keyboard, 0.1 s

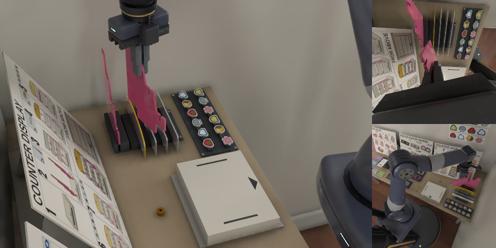R -79 565 841, -1 100 1, 79 0 61, 4. Base. Camera 788, 2 65 76, 100 -3 0

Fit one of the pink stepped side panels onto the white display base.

> d11 s15 q4 x4
